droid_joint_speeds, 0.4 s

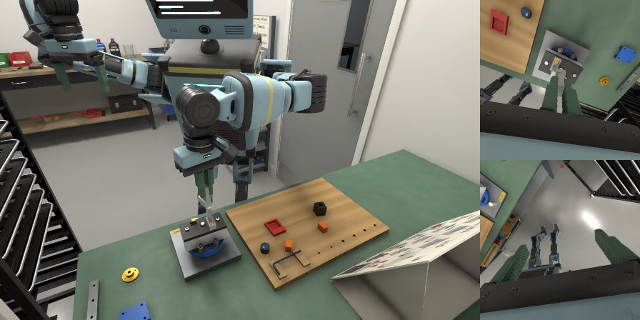R joints 137 47 -83 98 117 -116 59, 410 -257 410, 0 0 -100, 0 -100 0, 110. L joints 119 21 -94 72 -79 94 -82, 566 124 228, 1 0 -100, 74 -67 0, 9. Torso joints 480. Base. Camera 1008 296 603, -83 -16 -53, -19 98 0

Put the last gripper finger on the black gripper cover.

[0.00, 0.00, 0.00, 0.00, 0.00, 0.00, 0.00, 0.00, -0.16, -0.20, -0.02, -0.24, -0.10, -0.12, -0.51, 1.00, 0.000, 0.000, 0.000, 0.000]
